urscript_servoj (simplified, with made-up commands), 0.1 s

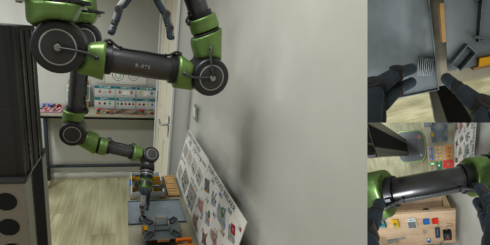R joints -4 76 129 -3 115 2, 274 -203 1619, 0 0 -100, 100 0 0, 126, tips 0 -75 146, 12 74 147, -12 74 147. L joints 2 -14 89 46 -91 69, 325 133 861, -3 -13 -99, -22 -97 14, 36, tips 0 27 145, 12 -26 147, -12 -26 146. Torso joints 829. Base. Camera 235 -981 1625, 20 93 -30, 98 -18 8
right: servoj([-0.0684, 1.3247, 2.2553, -0.0483, 2.0055, 0.0321])
right: rq_move(0)
right: set_thumb([0.000, -0.075, 0.146])
right: set_index([0.012, 0.074, 0.147])
right: set_middle([-0.012, 0.074, 0.147])
left: servoj([0.0386, -0.2476, 1.5580, 0.7982, -1.5852, 1.2048])
left: rq_move(183)
left: set_thumb([0.000, 0.027, 0.145])
left: set_index([0.012, -0.026, 0.147])
left: set_middle([-0.012, -0.026, 0.146])
set_torso([0.829])
set_base([0.000, 0.000, 0.0000])

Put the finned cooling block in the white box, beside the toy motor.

right: servoj([-0.0686, 1.3253, 2.2558, -0.0484, 2.0047, 0.0322])
left: servoj([0.0407, -0.2446, 1.5383, 0.7995, -1.5699, 1.1984])
left: set_thumb([0.000, 0.026, 0.145])
left: set_middle([-0.012, -0.025, 0.146])
set_base([0.000, 0.000, -0.0002])
